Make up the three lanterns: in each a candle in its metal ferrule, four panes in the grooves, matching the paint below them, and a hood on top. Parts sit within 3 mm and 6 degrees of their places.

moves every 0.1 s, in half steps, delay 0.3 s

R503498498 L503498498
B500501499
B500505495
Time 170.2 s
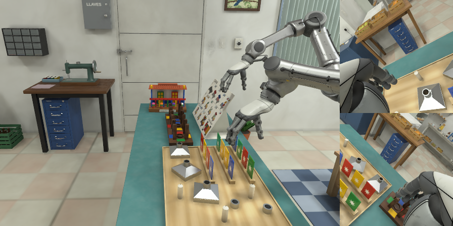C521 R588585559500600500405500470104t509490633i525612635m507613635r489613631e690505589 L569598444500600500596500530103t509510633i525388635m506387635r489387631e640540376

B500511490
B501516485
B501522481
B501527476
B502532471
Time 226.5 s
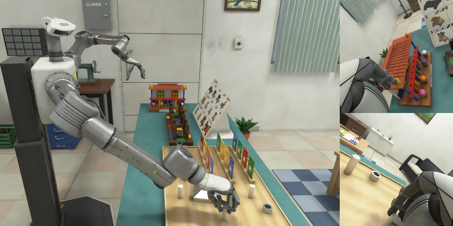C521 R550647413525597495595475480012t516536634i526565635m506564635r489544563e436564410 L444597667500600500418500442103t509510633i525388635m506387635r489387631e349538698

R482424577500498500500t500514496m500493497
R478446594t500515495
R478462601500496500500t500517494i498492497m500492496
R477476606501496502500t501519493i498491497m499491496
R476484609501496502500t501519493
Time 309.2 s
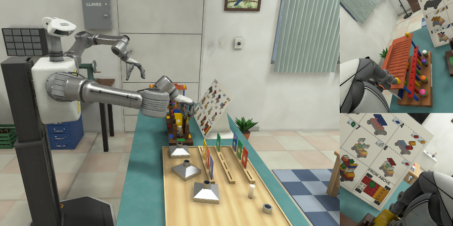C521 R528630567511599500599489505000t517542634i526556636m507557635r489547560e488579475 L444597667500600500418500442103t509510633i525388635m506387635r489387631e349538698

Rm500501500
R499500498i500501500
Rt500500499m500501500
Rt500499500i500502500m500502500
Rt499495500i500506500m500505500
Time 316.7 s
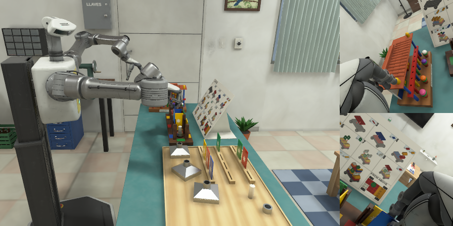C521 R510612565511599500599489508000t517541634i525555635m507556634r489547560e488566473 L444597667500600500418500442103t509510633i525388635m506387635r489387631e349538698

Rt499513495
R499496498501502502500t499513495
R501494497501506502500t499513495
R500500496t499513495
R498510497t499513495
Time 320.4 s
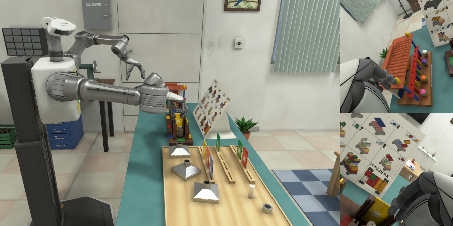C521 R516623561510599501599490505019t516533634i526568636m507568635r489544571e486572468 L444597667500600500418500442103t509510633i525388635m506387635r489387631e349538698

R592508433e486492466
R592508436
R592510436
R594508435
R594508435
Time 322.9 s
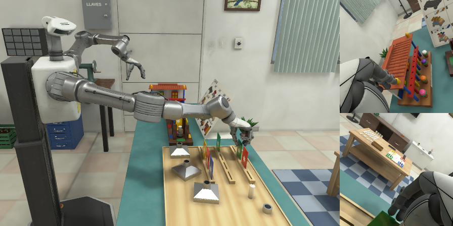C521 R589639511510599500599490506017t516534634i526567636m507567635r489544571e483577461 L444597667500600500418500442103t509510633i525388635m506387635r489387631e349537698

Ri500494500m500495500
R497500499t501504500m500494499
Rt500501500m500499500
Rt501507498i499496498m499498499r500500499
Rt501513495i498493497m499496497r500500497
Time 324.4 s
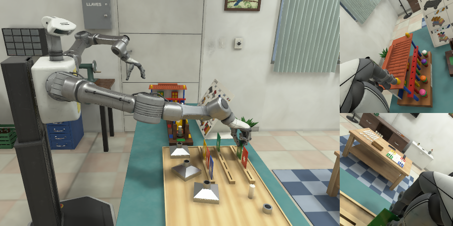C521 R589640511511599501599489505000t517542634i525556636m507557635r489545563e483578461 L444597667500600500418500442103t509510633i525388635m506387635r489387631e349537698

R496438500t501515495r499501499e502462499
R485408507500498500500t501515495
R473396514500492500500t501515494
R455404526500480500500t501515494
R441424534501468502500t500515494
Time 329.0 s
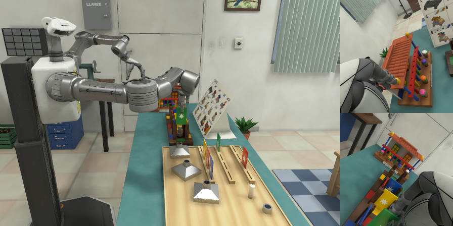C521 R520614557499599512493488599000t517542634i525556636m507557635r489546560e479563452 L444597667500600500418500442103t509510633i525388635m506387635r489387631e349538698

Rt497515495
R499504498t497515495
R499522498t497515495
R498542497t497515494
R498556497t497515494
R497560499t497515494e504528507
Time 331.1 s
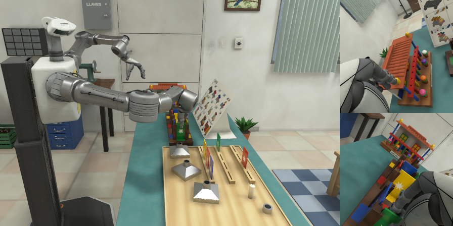C521 R519637557499599512493488599009t516537634i525562636m507562635r489546561e480573453 L444597667500600500418500442103t509510633i525388635m506387635r489387631e349538698

R497476499
R501456494500502500500r500499502
R515440483500506500500
R532440468500514500500
R547462454500524500500
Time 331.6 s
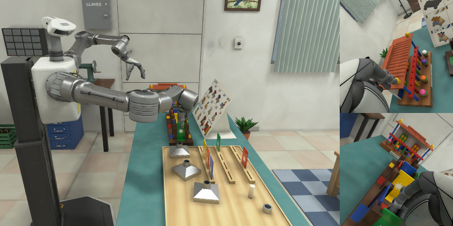C521 R520635557499599512493488599019t516533634i526568635m507568635r490544570e479572452 L444597667500600500418500442103t509510633i525388635m506387635r489387631e349538698

R555488445500532500500
R558502442500538500500e485486476
R556504446500538500500
R552504451499538498500
R550504452499538498500
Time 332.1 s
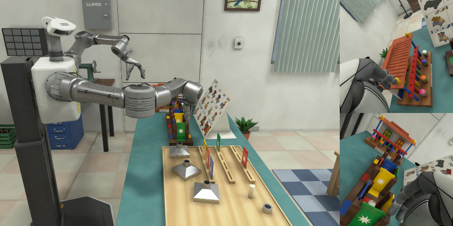C521 R529625548501599512509488599019t516533634i526568635m507568635r489543571e477567447 L444597667500600500418500442103t509510633i525388635m506387635r489387631e349538698

R549502453499538498500
R549502453500538500500
R547502454500538500500
R545504455499538498500
R545504455499538498500
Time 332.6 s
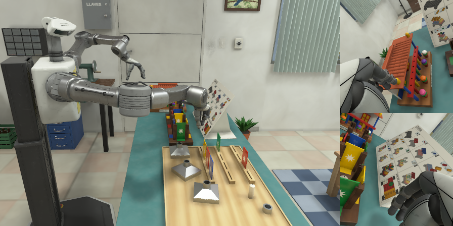C521 R543626535505599510542489590019t516533634i526568635m507568635r489543571e473564442 L444597667500600500418500442103t509510633i525388635m506387635r489387631e349538698

R548504456499538498500e500506500
R548502456499538498500e502504503
R548502456499538498500
R547502454500538500500
R547502454500538500500
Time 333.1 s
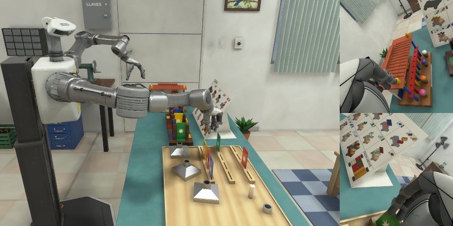C521 R556627523507599508570489570019t516533634i526568635m507568635r489543571e472565440 L444597667500600500418500442103t509510633i525388635m506387635r489387631e349538698

R549502453499538498500
R551504454499538498500
R554504450499538498500
R555504449497538499500
R559502447497538499500
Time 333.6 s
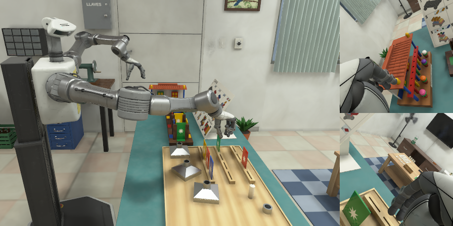C521 R568628512509599506589489545019t516533634i526568635m507568635r489543571e473568442 L444597667500600500418500442103t509510633i525388635m506387635r489387631e349538698

R559502447500534500500
R549502453499522498500e518510533
R535502466499512498500e512504528
R517498482
R504498495
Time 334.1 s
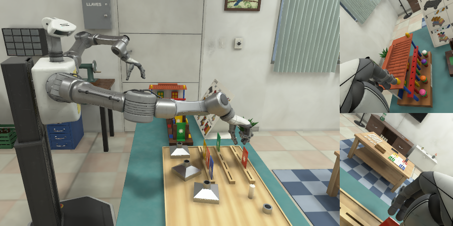C521 R585630496510600502599490510019t516533634i526568635m507568635r489543571e477572448 L444597667500600500418500442103t509510633i525388635m506387635r489387631e349538698

hold
hold
R498516501
R498534501
R497542499
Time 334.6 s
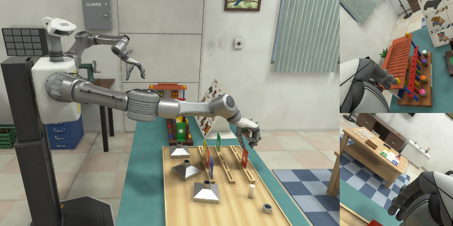C521 R590630492510599501599490505019t516533634i526568635m507568635r489543571e479572451 L444597667500600500418500442103t509510633i525388635m506387635r489387631e348538698

R497536499t500502500m500498500
R497522499t501505500i500496500m500495500
R496510500m500495500
R496502500t501505500i500496500m500494500
R497500499t501504500i500496500m500494500
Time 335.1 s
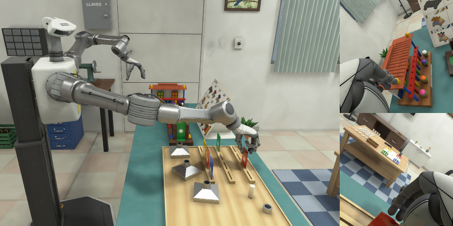C521 R590638492510599501599490505017t516534634i526568635m507567635r489543571e479576452 L444597667500600500418500442103t509510633i525388635m506387635r489387631e349538698

Rt501504500i500496500m500494500
R497500499t501504500i500496500m500494500
Rt501504500i500496500
Rt500499500i500496500m499499499
R498498501t500502499m499497498
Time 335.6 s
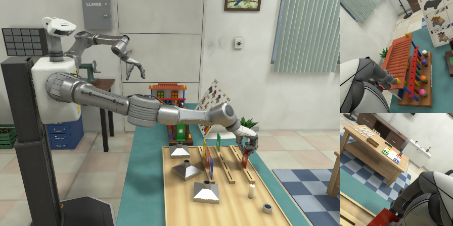C521 R590640492510599501599490505003t517541634i526561635m507558636r489543571e479577452 L444597667500600500418500442103t509510633i525388635m506387635r489387631e348538698

Rt501508497i499499499m499494497r500500499
Rt502515495i498497498m499492497r500500497
Rt502518494i498495497m499491496
R497484499t502517494r500500497
R497458499t501516494i499494498m500490495r500500497
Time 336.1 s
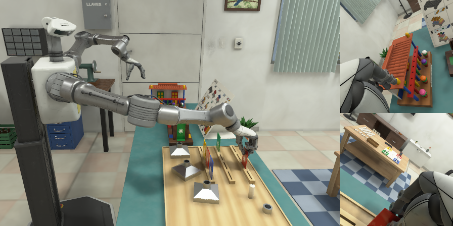C521 R590640492510599501599490505000t517541634i526558635m507556636r489543571e479577452 L444597667500600500418500442103t509510633i525388635m506387635r489387631e349538698

R492428505500498500500t501516494r500500497
R483408515t501516494r500500497
R470404531500490500500t501516495m498491496r500501497e495448489 Le506500501
R454414547500480500500t501516495r500501497
R443432559500470500500t501516495r500501497
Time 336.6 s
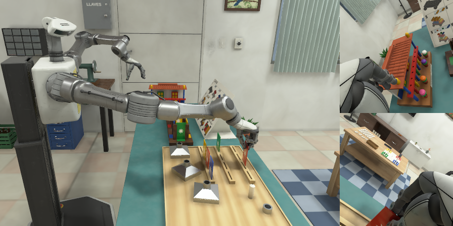C521 R589630493510599501599490506000t517543634i526558635m508556636r489543565e479574451 L444597667500600500418500442103t509510633i525388635m506387635r489387631e349538698

R438450567501464502500t501516494r500501498
R438466567501462502500t501516494r500501499
R440476566501460502500t500516494r500502499
R441486565500460500500t500515494
R444488561500460500500t500515494e502488503
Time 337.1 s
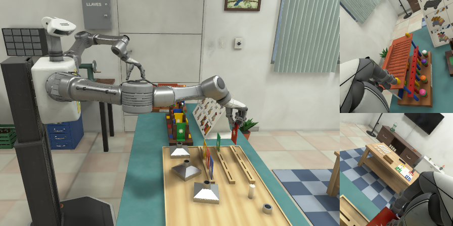C521 R577612507511599503595489528000t517543635i526558635m506556636r489545561e475563445 L444597667500600500418500442103t509510633i525388635m506387635r489387631e349538698

R444490558501460502500t500515494e504488507
R444490558501462502500t500516494e506490510
R445490560501462502500t500516494
R447490559501460502500t500516494
R447490559501460502500t500516494
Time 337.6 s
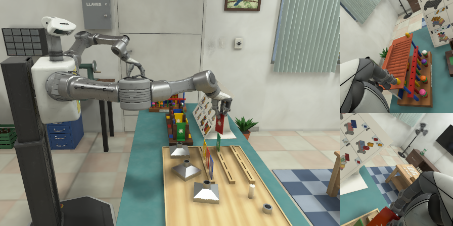C521 R562608523509599506580489559000t517543634i526558635m506556636r489547560e473559443 L444597667500600500418500442103t509510633i525388635m506387635r489387631e349538698

R446490557501460502500t499516494
R446490557500462500500t499516494m500492496
R447490559500462500500t499516494
R445490560501462502500t499515494
R445488560501462502500t499515494e518502533
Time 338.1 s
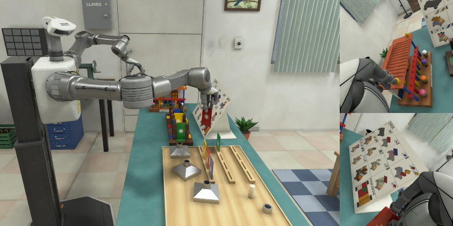C521 R549606539506599508555490583000t517543634i526558635m506556636r489547560e475558446 L444597667500600500418500442103t509510633i525388635m506387635r489387631e349538698

R444490561501462502500t499516494e522504538
R442488562501462502500t499516494e521502541
R440488566501462502500t499516494
R436490568500462500500t499516494
R436500568500466500500t499516494
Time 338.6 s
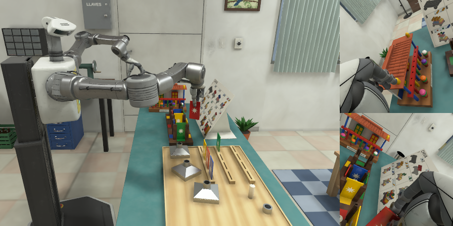C521 R535604555503599510523490597000t517542634i526558635m507556636r489547560e479559452 L444597667500600500418500442103t509510633i525388635m506387635r489387631e349538698

R440522566500474500500t499516494
R454540550501484502500t498516494
R475546525t498516494
R490536504t498516494
Rt498516494
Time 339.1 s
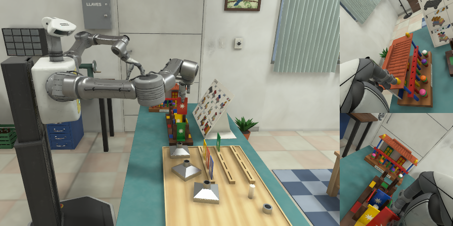C521 R520606573500600510494490599000t517542634i526558635m507556636r489547560e484561464 L444597667500600500418500442103t509510633i525388635m506387635r489387631e349538698

Rt498515494
R499498498t498515494
Rt498515494
Rt498516495
Rt498516495
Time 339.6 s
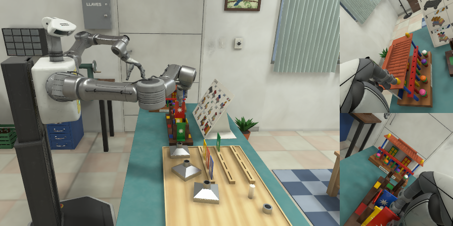C521 R518612575499599511493489599000t517542634i526558635m507555636r489547560e485565466 L444597667500600500418500442103t509510633i525388635m506387635r489387631e349538698

R500498496t498516495
Rt498516494
Rt498516494
Rt498516494
Rt498515494
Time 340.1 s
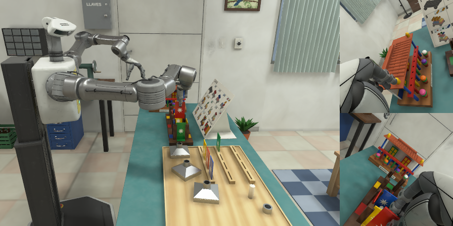C521 R518612575499599511493489599000t517542635i526558635m507556636r489547560e485565466 L444597667500600500418500442103t509510633i525388635m506387635r489387631e349538698

R499500498500498500500t498515494
R499504498501486497500t497515494e505500516
R499506498501476497500t497515494 Le506500501
R497504499501482497500t497516494e509510518
Rt497516495
R496502498500498500500t497515495
Rt497516494
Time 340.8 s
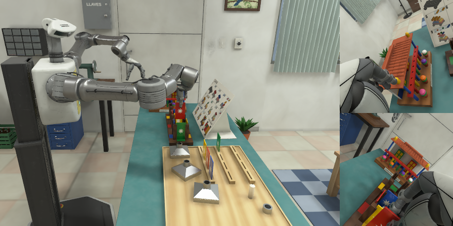C521 R519613575499599511483489598000t517542634i526558635m507556636r489547560e486565467 L444597667500600500418500442103t509510633i525388635m506387635r489387631e348539698

R499496498t497516494
Rt497515494
R499498498t497515494
R500500500499500498500t497515494
R500506500t497515494
R499510498t497515495
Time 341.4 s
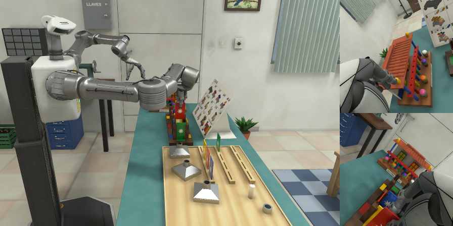C521 R518613575499599511481489598000t517542634i526558635m507556636r489547560e486566468 L444597667500600500418500442103t509510633i525388635m506387635r489387631e349537698

R498508497t497515495
Rt497515495
Rt497516494i499494498
Rt497516494
R497502499t496516494
